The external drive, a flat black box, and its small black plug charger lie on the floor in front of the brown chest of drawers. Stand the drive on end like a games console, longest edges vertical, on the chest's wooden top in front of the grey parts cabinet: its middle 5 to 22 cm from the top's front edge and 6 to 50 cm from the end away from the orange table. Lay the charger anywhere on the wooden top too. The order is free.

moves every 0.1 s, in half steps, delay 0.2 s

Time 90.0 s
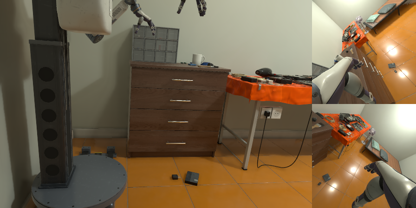C516 R539459530500600500599500515096t515488623i521606624m504606625r487607622l472604602e519413443 L480481617500600500401500485096t515512623i521394624m504394625r487393622l472396602e397488616

hold
R492510503505498506500
R480526507514494515500 L502500496499502498500
R463548513527490529500 L504502495496502498500
R445566520541488544500 L504502492495502496500
R431572522554490557500 L506502491494504495500
R424566523564494567500 L507502487492506493500
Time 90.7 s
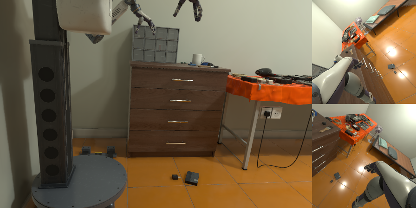C516 R529469535476595521595519524096t515488623i521606624m504606625r487607622l472604602e523423436 L481481616502600497401502487096t515512623i521394624m504394625r487393622l472396602e397489615

R434546515567502572500 L507502487491506494500
R450526508569512573500 L509502486490506493500
R478506497569520573500 L509504486488506491500
R500496487564528574500 L509506483488508491500
R518486481554534577500 L509504483487508490500
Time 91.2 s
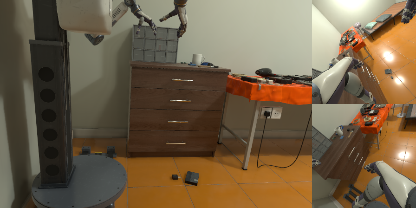C516 R516475539438546564577551538096t515488623i521606624m504606625r487607622l472604602e525458417 L483482612507599489401506491096t515512623i521394624m504394625r487393622l472396602e398493613

R525478483540534582500 L509504483486508491500
R532478483531534590500 L509504483486508491500
R540482480528532592500e468552464 L511506484488508491500
R551490471525532592500 L509506483488508491500
R556500465523532593500 L511504482487508490500
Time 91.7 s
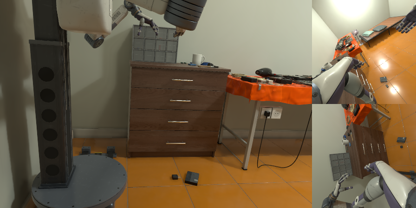C516 R524468534460470587534583545096t515488623i521606624m504606625r487607622l472604602e515479404 L486483607514596476401514498096t515512623i521394624m504394625r487393622l472396602e398497610

R562514460519530594500 L511504482487508490500
R566528457516528593500 L511506482486508491500
R572540453514528595500 L509506483487506493500
R573552447513528596500 L511506484488506491500
R573560444513528593500 L512504483487508490500
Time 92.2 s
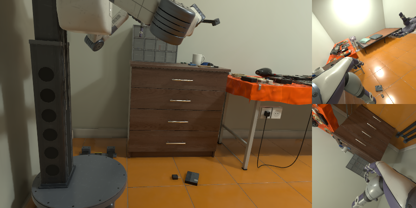C516 R544473523522447582477579557096t515488623i521606624m504606625r487607622l472604602e507488396 L489484602520591464402522502096t515512623i521394624m504394625r487393622l472396602e399502607

R572568443514530595500 L511506482487508490500
R567570446517530595500 L511506482487508490500
R561566448519528594500 L511506482488508491500
R554566452522528594500 L511506482487508493500
R548568451523530593500 L512506483486508491500
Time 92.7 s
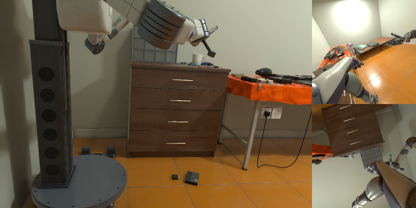C516 R561489510571474566445538574096t515488623i521606624m504606625r487607622l472604602e501490389 L492485597524585454405530506096t515512623i521394624m504394625r487393622l472396602e401507603

R542570453523530593500 L512506483486508491500
R538572451525532592500 L509506483487508490500
R535570451525534589500 L509506483488508491500
R531570451528536587500 L511506482488508491500
R532564453534538585500 L511506482488508491500
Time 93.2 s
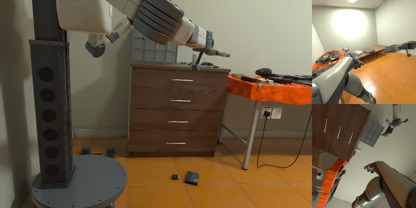C516 R572509496585529543462478590096t515488623i521606624m504606625r487607622l472604602e499487384 L495486592527577442408538509096t515512623i521394624m504394625r487393622l472396602e403512599

R530558454539540584500 L511506482487508490500
R529548455542544578500 L511504482486508491500
R529540455547546572500 L512506483486506491500
R529534455552548568500 L512506483488508491500
R530530454558548566500 L511506482488508491500
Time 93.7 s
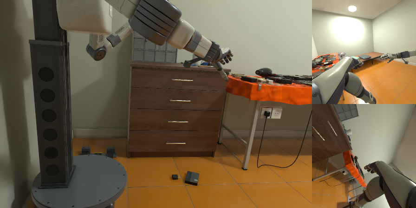C516 R580525483559572536532438572096t515488623i521606624m504606625r487607622l472604602e496490383 L498487586528566431413548510096t515512623i521394624m504394625r487393622l472396602e406516594

R534530452559550561500 L511506482487508490500
R534534446559554558500 L512506483486506491500
R536538438557558555500 L512506483488508491500
R535544431552560551500 L511506482488508491500
R532558420535558546500e467544525 L511508482487508490500
